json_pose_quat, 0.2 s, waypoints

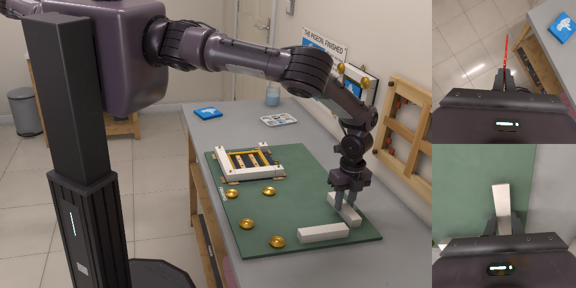R 316 -615 39, 0 0 -100, 75 -67 0, 29. L 440 361 197, 41 8 -91, 18 -98 0, 3. Base. Camera -651 -784 725, 74 48 -47, 55 -84 1
{"right": {"position": [0.316, -0.615, 0.039], "rotation": [0.000, 0.913, 0.409, 0.002], "gripper": 0.029}, "left": {"position": [0.440, 0.361, 0.197], "rotation": [0.020, -0.973, -0.087, -0.215], "gripper": 0.003}, "base": [0.000, 0.000, 0.000]}

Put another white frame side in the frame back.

{"right": {"position": [0.315, -0.615, 0.039], "rotation": [-0.001, 0.913, 0.409, 0.000], "gripper": 0.000}, "left": {"position": [0.439, 0.361, 0.197], "gripper": 0.000}}
